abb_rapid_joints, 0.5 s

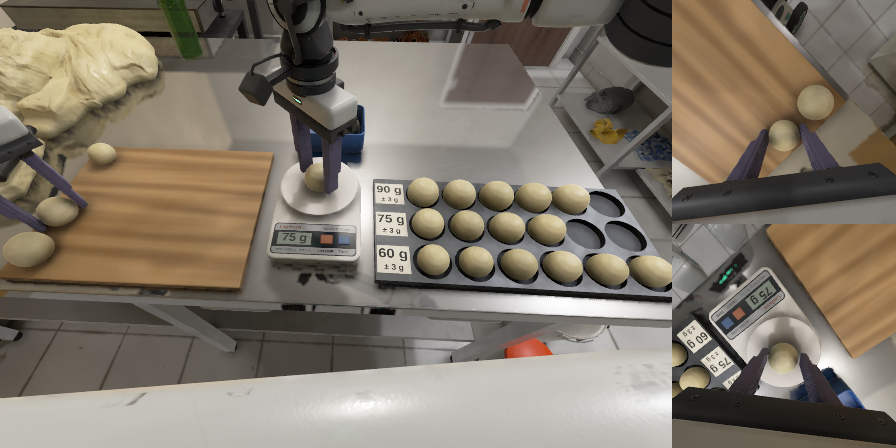R joints 106 7 -106 77 -71 81 -62, 488 2 64, 0 0 -100, 79 61 0, 58. L joints 112 70 -117 88 -83 83 -118, 462 464 32, 0 1 -100, -71 70 0, 58. Torso joints 281. Base. Head -4 56. Camera 141 -5 418, 56 -4 -83, -7 -100 0
T_ROB_R: MoveAbsJ [106.1,7.1,-106.2,76.8,-71.1,80.5,-61.7], vmax, fine, tool0;
T_ROB_R: g_MoveTo 58.4;
T_ROB_L: MoveAbsJ [111.7,69.7,-117.4,88.0,-82.7,83.3,-118.5], vmax, fine, tool0;
T_ROB_L: g_MoveTo 57.7;
Set_torso [281.2];
Set_base [0.0,0.0,0.0];
Set_head [-4.0,56.0];

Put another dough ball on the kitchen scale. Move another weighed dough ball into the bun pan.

T_ROB_R: g_MoveTo 50.5;
T_ROB_L: MoveAbsJ [111.6,69.7,-117.4,88.0,-82.8,83.2,-118.5], vmax, fine, tool0;
T_ROB_L: g_MoveTo 50.3;
Set_head [-3.9,55.9];
